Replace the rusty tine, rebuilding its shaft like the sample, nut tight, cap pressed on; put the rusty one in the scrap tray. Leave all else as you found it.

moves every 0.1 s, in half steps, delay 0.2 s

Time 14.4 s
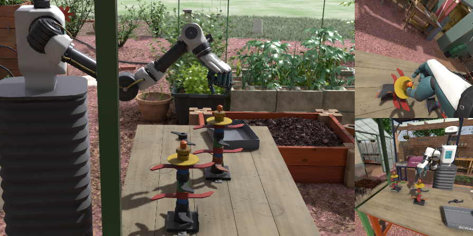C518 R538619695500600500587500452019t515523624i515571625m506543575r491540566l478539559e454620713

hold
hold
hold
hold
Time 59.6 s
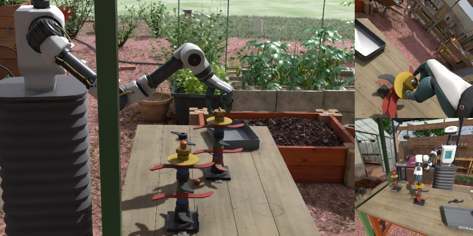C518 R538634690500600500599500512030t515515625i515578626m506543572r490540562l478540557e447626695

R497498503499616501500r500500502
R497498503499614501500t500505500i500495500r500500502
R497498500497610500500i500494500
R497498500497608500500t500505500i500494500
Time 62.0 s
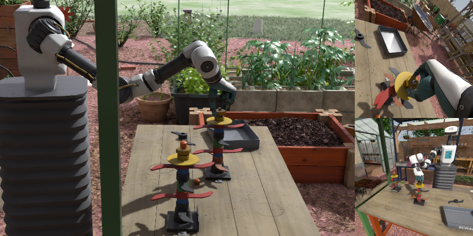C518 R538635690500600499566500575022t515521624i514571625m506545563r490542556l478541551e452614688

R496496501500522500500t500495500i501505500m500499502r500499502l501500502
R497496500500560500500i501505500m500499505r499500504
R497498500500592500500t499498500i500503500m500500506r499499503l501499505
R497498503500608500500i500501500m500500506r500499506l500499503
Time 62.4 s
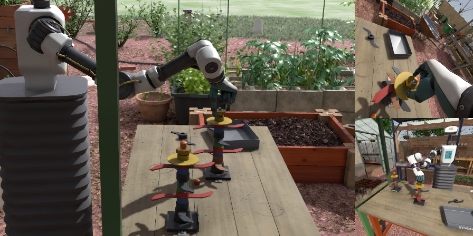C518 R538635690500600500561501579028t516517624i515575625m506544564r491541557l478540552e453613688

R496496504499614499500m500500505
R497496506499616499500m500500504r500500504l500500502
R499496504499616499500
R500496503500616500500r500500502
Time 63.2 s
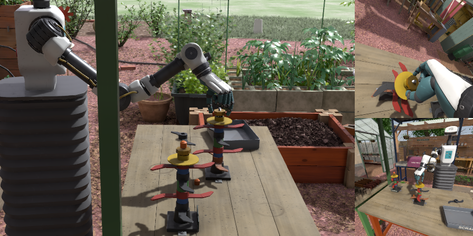C518 R538635690500600501586500449031t515515624i515578625m506544574r490540566l479539558e448627709

R497496503497600500500t500505500i500495500
R497494503497564500500t500504500i500495500
R496494501499530501500t500504500i500499500
R496496501500510500500i501494499
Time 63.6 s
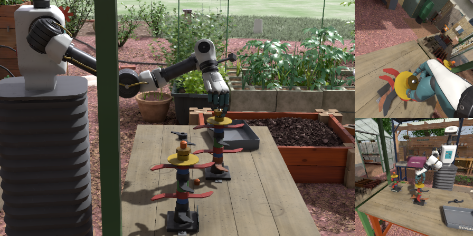C518 R538635690500600500530500405025t515519624i515574625m507544574r490540566l478539559e455616719

R496496501500494500500t501511498i501487498m500500497r500500498l501500498
R497496503500458500500t501518495i502480495r500500497
R497496503501422501500t501519495i502480495m500500497r500500497l501500497
R496494501500398500500t501520495i503478494m500500497r500500497
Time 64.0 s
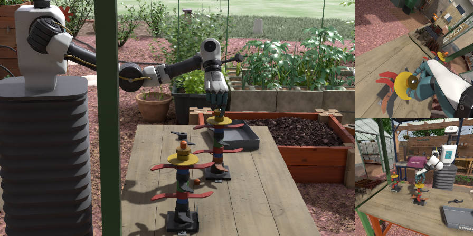C518 R538635690500600500517500402022t515521625i515573625m507544573r490540566l479539559e457613720

R496494501500388500500m500500497r500500497l500500498
R496492501500384500500m500500497r500500497l500500498
R497492503500382500500m500500497r500500497l500501498
R497492503500382500500
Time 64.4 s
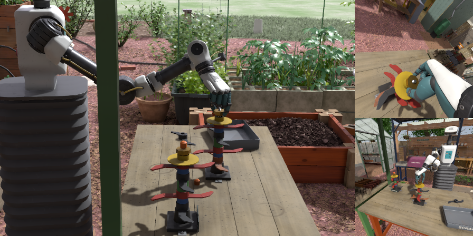C518 R538635690500600500571500429021t515522624i514572625m507544569r490540562l479539556e450624713

R497492503500384500500m500500497r500501497l500501498
R497490503501382499500
R497490503503384500500
R497490503503384500500m500501498r499501499l500501499
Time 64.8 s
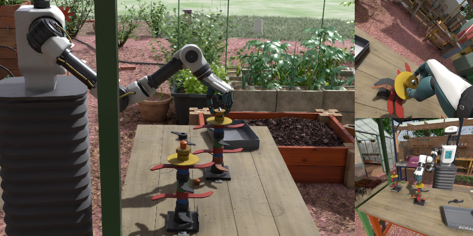C518 R538635690499600499600501500021t515522624i514572625m507544566r490540559l479540553e447627698

R497490503501388501500
R497488503503422500500
R497488503501464499500t500521495r500501499
hold
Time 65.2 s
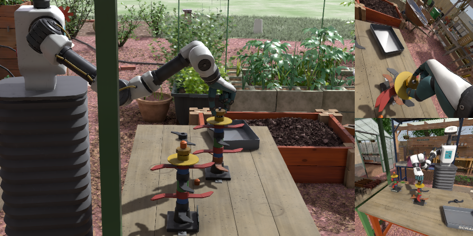C518 R538635690499600499571501570021t515522624i514572625m507545563r490541557l478541552e451616688

hold
R496496501500500500500
R497494500
R499490501
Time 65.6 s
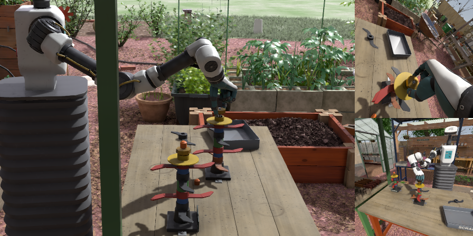C518 R538634690500600500559500580021t513522624i515571625m507545563r490542556l478542551e454612688

R499486501
R497486503
R497486503
Rt504521495i503480495r500501499l500500499
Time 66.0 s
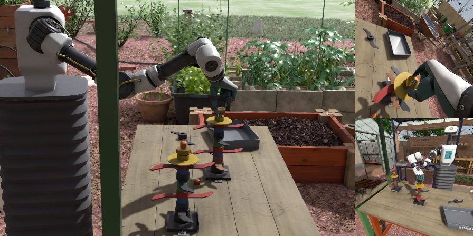C518 R538633690500600500559500581021t513522624i515571625m507545563r490542556l478542551e454611688

hold
hold
R496484501
R496470501
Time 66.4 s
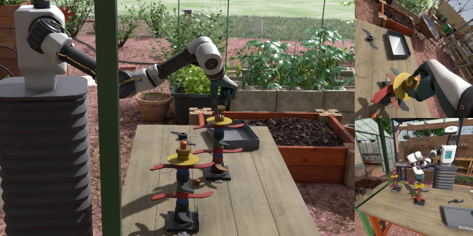C518 R538632690500600500559500581021t514522624i515571625m507545563r490543556l478542551e454611688

R496460501
R497464503
R497476503
R497488503
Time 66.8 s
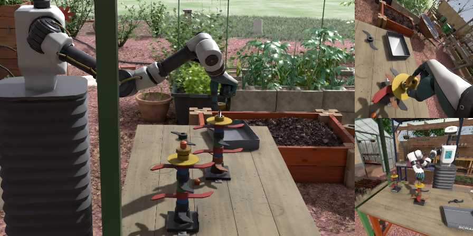C518 R538628690500600500559500581021t514522624i516571625m507545563r490543555l478542551e455609688

hold
hold
R487492507500508500500
R479490510500518500500
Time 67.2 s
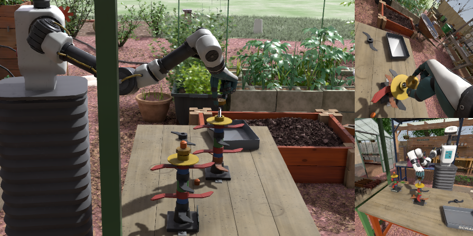C518 R538626690500600500559500581021t514522624i516571625m507545563r490543555l478542551e456608688

R467490512500528500500
R460490514500536500500
R450496509500540500500
R443506499500542500500
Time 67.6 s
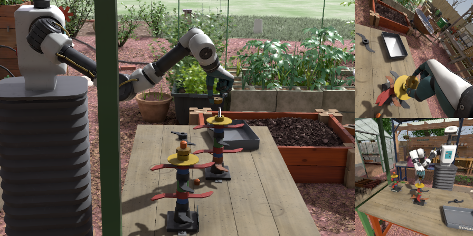C518 R534625692500600500569500572021t514522624i516571625m507545563r490543555l478542551e453613686

R435522485500542500500
R428536475500542500500
R423550464501542501500
R416560457501542501500
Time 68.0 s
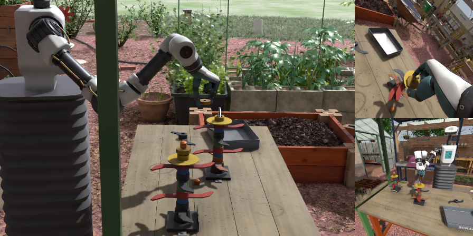C518 R523628691500600500587500549021t514522624i516571625m507545563r490543555l478542551e442625681

R414564455499540501500
R420566458499540501500
R427568465500540500500
R435570471501542501500
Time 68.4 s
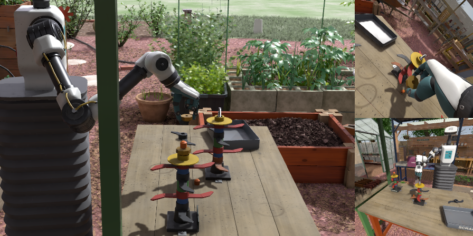C518 R507640682500600499597500523021t514522624i516571625m507545563r490543555l478542551e420632664

R442570478501542501500t504521495
R449572482500542500500
R456574487499542501500
R459576490499542501500
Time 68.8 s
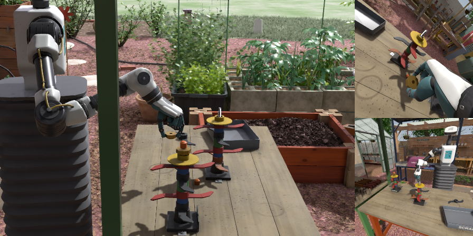C518 R495654676500600500600500495021t515522624i516571625m507545563r490543555l478542551e400630652

R461576491499542501500
R461576491500540500500
R465580490500536500500
R470584493499530501500
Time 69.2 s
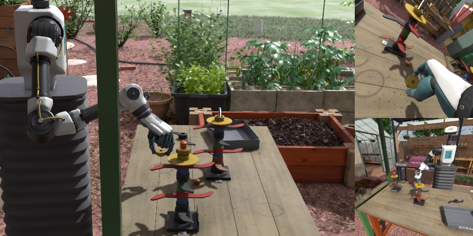C518 R487669674499600500595501468021t516522624i516571625m507545563r490543555l478542551e389640661

R482578496499520501500
R493570501
R499550501
R500530503
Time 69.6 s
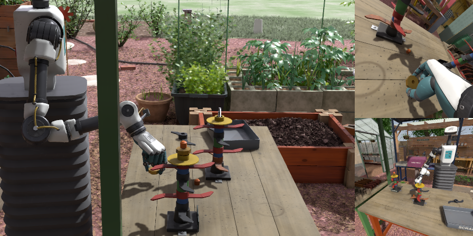C518 R482685672499600500587501451021t516522624i516571625m507545563r490543555l478542551e382648673

R501512501
hold
hold
hold
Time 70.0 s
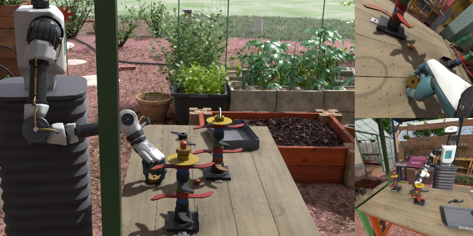C518 R482692672499600500587501451021t516522624i516571625m507545563r490543555l478542551e380650677

R500496503
hold
R503496503
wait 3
R500498500500502500500t501516496i501485496
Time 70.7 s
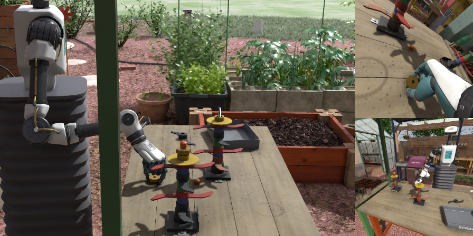C518 R482691672499600500587501451021t516522624i516571625m507545563r490543555l478542551e381650677

R500498500500504500500t500506499i500495499
R500498503t500499500i500501500
Rt500497500i501503500
Rt501495500i501505500
Rt500492500i500508500m500499505r500498504l500499504
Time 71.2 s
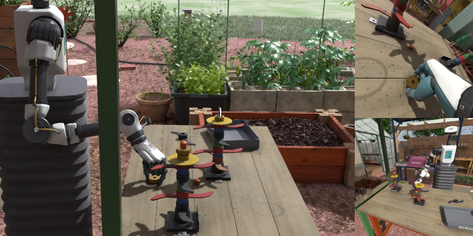C518 R482692672499600500586501450023t515521625i515573625m507545563r490543555l478542551e381650678

Rt500494500i500506500m500499506r500499504l500499503
Rt499497500m500500506r500498507l501498506
R501496501t500503500i499500500m500500507r500499508l501498506
R504478501501502499500t500508499i500494499r500499505
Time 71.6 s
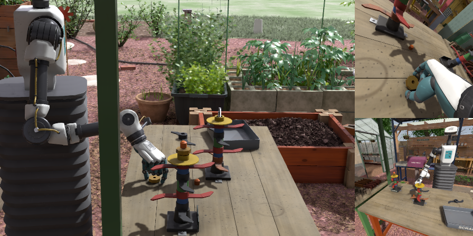C518 R482692672499600500586501450033t516513625i515580625m507544567r490541558l478541553e381651678

R508456503t500503500i500497500r500500503
R525432506506500494500t500507499i501494499
R544418508510498493500t500498500i500501500
R559410509516498490500
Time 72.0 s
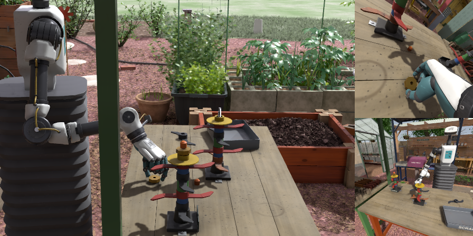C518 R483688672500600501586501449027t516518624i515577625m507544574r490540565l479539559e382650676

R566406511519500490500
R568408512519500490500
R569406514519500490500
R569410514517498489500
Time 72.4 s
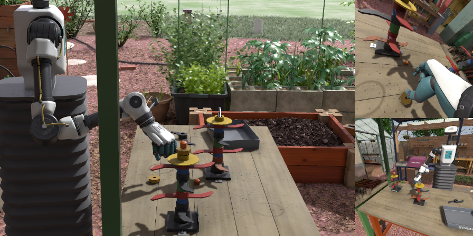C518 R493672674506599510586500450029t515517624i515577625m507544574r490540566l479539559e392646669

R571412512517498489500
R573416512520500489500
R576420512521500488500
R580422514521500488500
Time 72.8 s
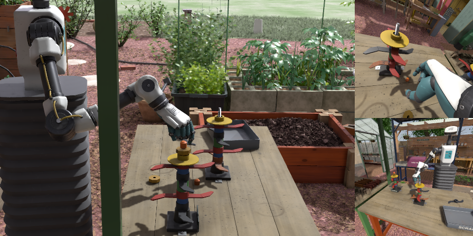C518 R507655676512597522587500450029t515517624i515577625m507544574r490540566l479539559e406641666

R582426515521498488500
R579436521519498487500
R570452526517500489500
R556482537511500492500
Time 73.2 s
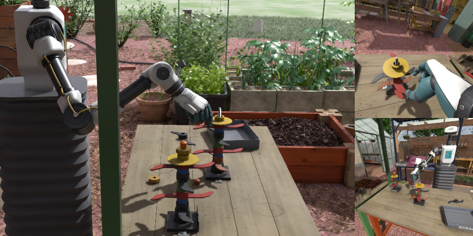C518 R523640679520591536587501451029t515517624i515577625m507544574r490540566l479539559e422635670

R540510547
R524528541
R514526531t500505500i500496500
R504518516
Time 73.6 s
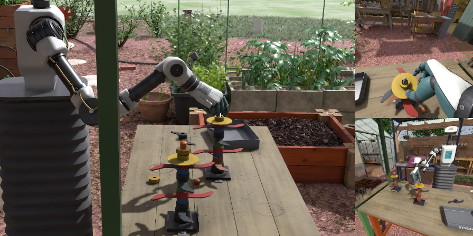C518 R536635685524587544587500451029t515517624i515578625m507544574r490540566l479539559e432634680

hold
R497502500t500504500i500497500
Ri500497500
Rt500503500i500497500
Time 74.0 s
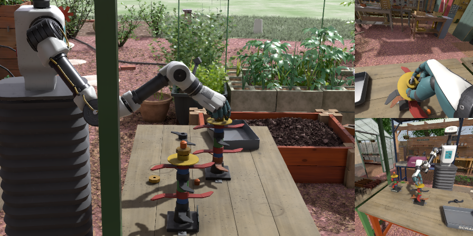C518 R538640689524587543587500451023t516521624i515574625m507544574r490540566l479539559e433636685

Rt499503500i499497500
Rt499503500i499497500
Rt499504500i500497500
Ri500501500
Rt500504499i501496499
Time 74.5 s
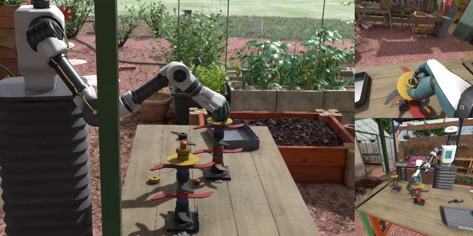C518 R538640689524587543587500451017t515525624i515570625m507544574r490540566l479539559e433636685

R497496503t501510498i502489498m500500497r500500497l500501498
R497484503t501516496i502483496l501500497
R497468503t501514496i502486496m500500497r500500497l501501497
R497446503t501509498i501492498m500500497r500500497l501501497
R497432503t500508498i501493499m500500497r500500497
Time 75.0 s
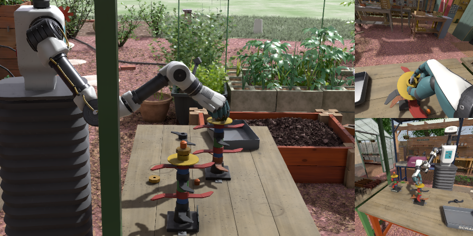C518 R538639689524587543587500451014t515526624i515568625m507544571r490540563l479539557e433636685

R497432503t501510498i501490498m500500497r500500497l500500498
R497444503t501512497i501488497m500500497r500500497l500500498
R497466503t501514496i502486496m500500497l500500498
R499482501t501516496i502484496m500500497r500501498l500501498
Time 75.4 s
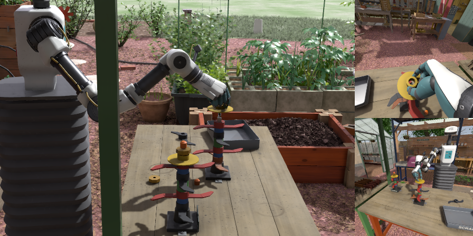C518 R538628689524587543587500451015t515527624i515569625m507544568r490540560l479540554e437632685

Rt502518495i503482495m500500497
Rt502519495m500501498r499501498l500501499
Rt502519494r499501499l500501499
hold
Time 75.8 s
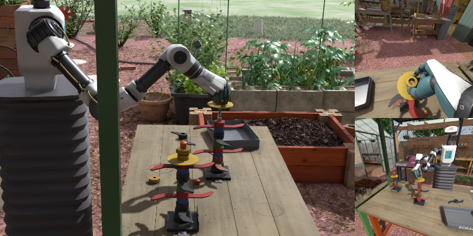C518 R538625689524587543587500451014t515527624i515568625m507544564r490541557l478541552e439631685

hold
R494496503i502481494r500502499
hold
hold
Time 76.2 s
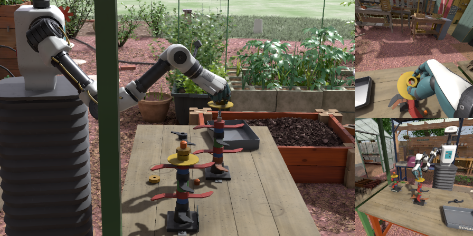C518 R538625689524587543587500451014t516527624i516568625m507545563r490542557l478542551e439631685

hold
R480488488500508500500
R461482471500516500500
R437484450500526500500
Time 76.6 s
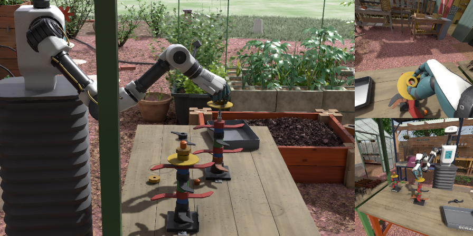C518 R537625689524587543587500451014t516527624i515568625m507545563r490543556l478542551e438631685

R423496435500532500500
R417522433500536500500
R422546437500534500500
R431570447500530500500
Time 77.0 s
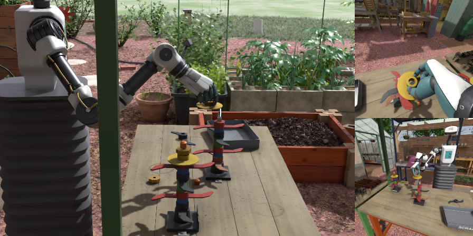C518 R526624679532587538577500436014t516527624i515568625m507545563r490543556l478542551e430632674

R440580453500526500500
R443588455500526500500t501516496i502484496
R444586454500526500500t501509498i502490498m500500499
R444588454500526500500t501507498i502492498
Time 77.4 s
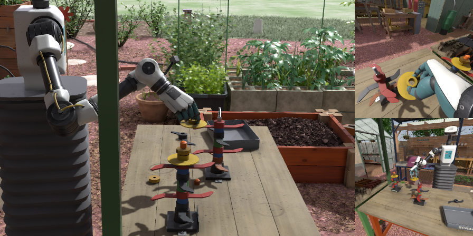C518 R513638667539587531562500422014t516527624i515568625m507545563r490543556l478542551e409632657

R444588454500524500500
R444590454501526501500i501492498
R443590453501526501500
R445586455500526500500
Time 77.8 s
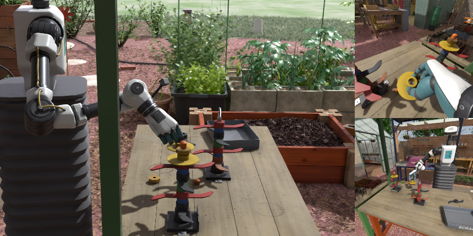C518 R502656658544586524548500412016t516526624i516568625m507545562r490543556l478542551e392628649

R447588457499524501500
R457588464499520501500
R468586473499516501500
R483576486
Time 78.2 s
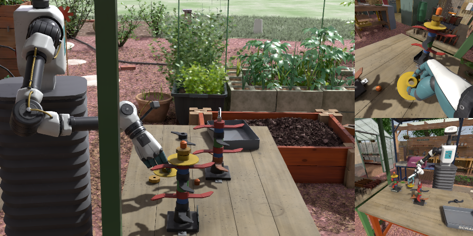C518 R491673648547587516532500405016t516526624i515568625m507545562r490543556l478542551e381629649

R494564497500504500500
R500544503
R500528503
hold
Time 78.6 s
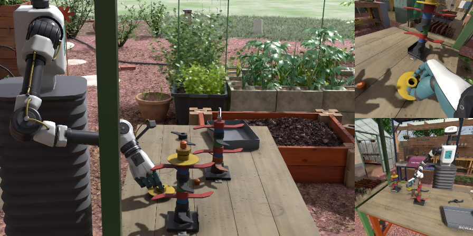C518 R488688645548587514527500404016t516526624i515568625m507545562r490543556l478542551e377637658

R500502503
hold
hold
hold
hold
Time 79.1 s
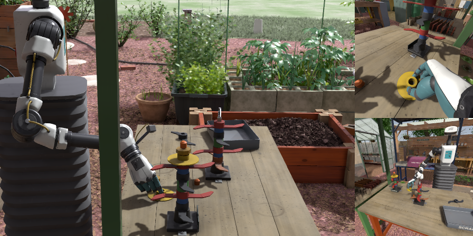C518 R488691646548587513527500404016t516526624i515568625m507545562r490543556l478542551e377640661

hold
R503498500
hold
R503498500
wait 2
R501498501500502500500t500505499i500496499
R500498503500504500500t500499500i500499500
R500498503500504500500t500498500i500502500
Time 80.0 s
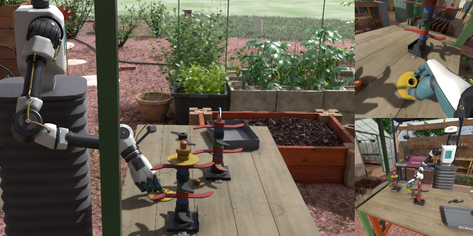C518 R488691645548587513527500404016t516526624i515568625m507545562r490543556l478542551e378640661

Rt500496500i500504500
Rt500492500i500508500m500499503r500499502l500499501
Rt499491500m500499506r500498505l500499503
Rt499492500m499500507r500499504l500499503
